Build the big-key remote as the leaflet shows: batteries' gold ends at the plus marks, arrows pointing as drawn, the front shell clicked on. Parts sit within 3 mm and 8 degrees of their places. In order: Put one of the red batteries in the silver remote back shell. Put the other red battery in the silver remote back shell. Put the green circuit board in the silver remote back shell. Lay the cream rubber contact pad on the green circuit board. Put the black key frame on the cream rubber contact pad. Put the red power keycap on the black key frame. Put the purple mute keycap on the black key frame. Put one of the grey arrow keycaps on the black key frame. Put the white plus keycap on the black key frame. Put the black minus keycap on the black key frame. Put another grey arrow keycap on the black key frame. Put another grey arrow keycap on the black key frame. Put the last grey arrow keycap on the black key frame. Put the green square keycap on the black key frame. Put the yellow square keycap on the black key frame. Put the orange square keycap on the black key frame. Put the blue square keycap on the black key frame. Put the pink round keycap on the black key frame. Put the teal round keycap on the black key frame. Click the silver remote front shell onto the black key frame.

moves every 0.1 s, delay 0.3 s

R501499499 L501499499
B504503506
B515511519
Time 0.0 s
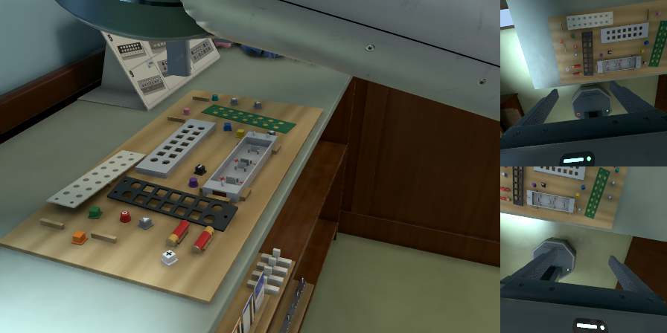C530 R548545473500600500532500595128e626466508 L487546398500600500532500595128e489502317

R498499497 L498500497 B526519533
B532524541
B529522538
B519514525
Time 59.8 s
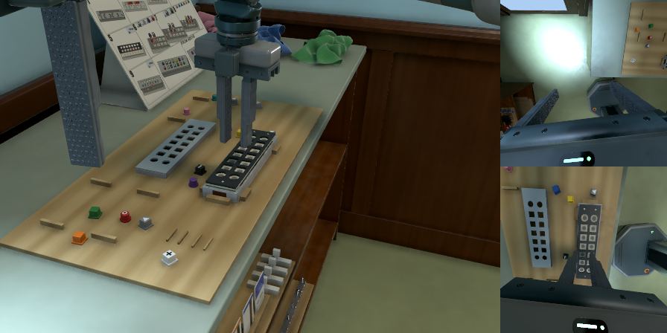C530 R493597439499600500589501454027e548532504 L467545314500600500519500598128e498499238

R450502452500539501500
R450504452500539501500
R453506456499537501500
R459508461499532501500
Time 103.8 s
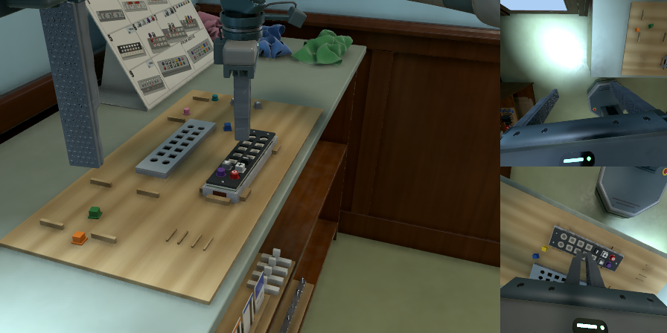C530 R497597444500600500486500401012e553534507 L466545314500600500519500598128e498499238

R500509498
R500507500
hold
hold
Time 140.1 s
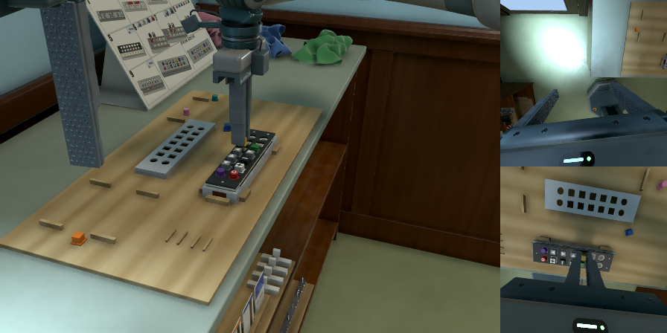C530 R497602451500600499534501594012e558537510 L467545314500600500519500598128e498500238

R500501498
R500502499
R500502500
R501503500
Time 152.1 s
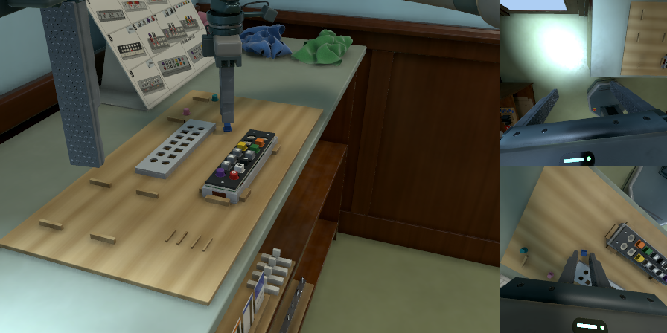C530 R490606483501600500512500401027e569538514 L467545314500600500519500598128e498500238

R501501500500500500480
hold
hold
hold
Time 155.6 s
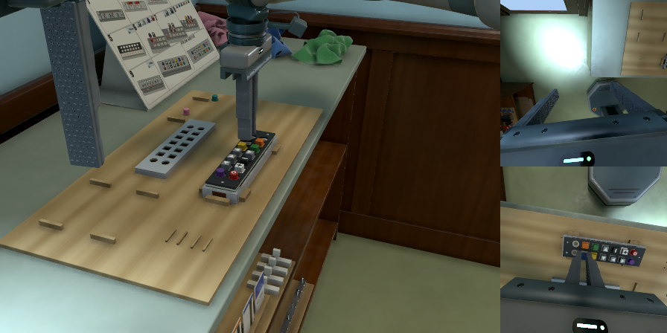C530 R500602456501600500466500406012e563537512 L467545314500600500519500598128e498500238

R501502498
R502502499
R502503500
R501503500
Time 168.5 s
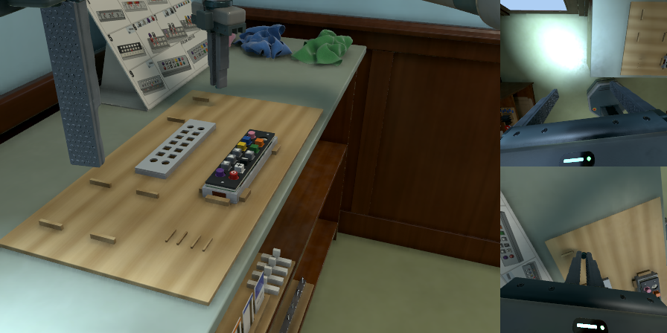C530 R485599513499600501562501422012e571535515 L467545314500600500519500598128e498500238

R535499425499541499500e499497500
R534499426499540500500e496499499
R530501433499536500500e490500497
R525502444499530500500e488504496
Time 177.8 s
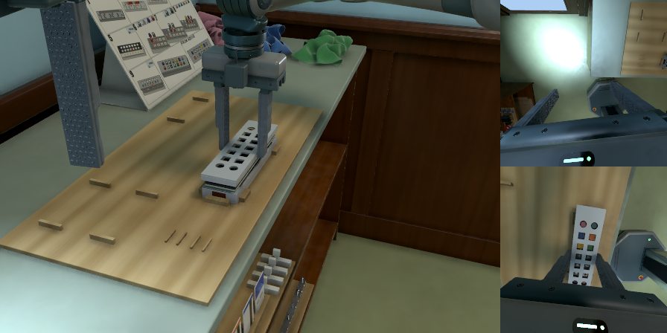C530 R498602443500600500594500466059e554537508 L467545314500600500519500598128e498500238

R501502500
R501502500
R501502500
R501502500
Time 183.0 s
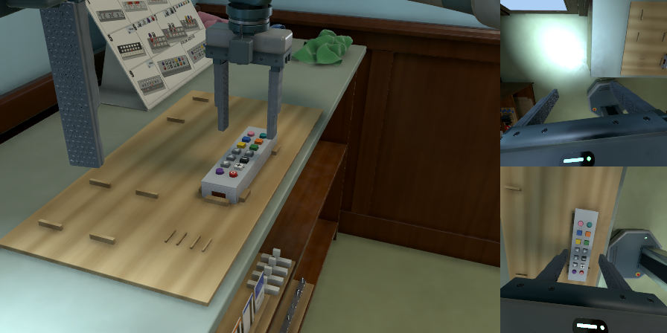C530 R501591442499600499594500466076e554532508 L467545314500600500519500598128e498500238

R507494498
hold
R502499499
hold
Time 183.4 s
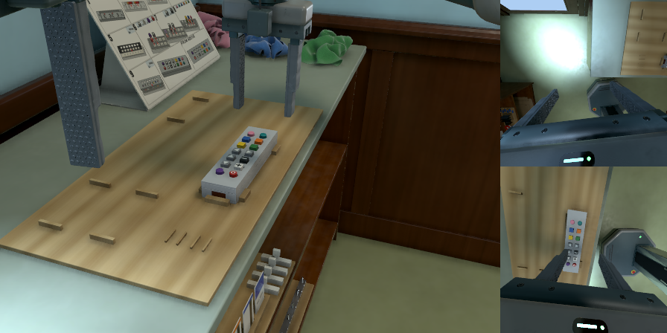C530 R507581440499600499594501466076e556527509 L467545314500600500519500598128e498500238

hold
hold
hold
hold
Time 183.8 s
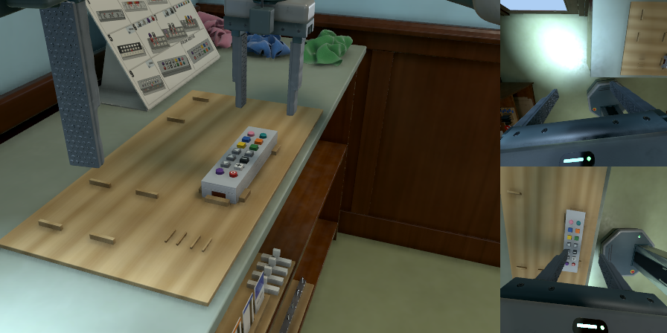C530 R508581439500600499594500466076e556527509 L467545314500600500519500598128e498500238

hold
hold
hold
hold
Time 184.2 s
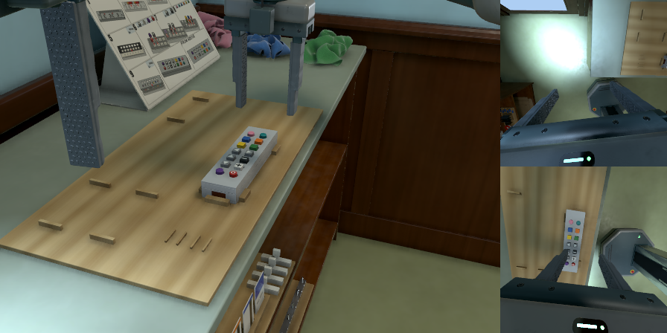C530 R508581439500600499594500466076e556527509 L467545314500600500519500598128e498500238

done
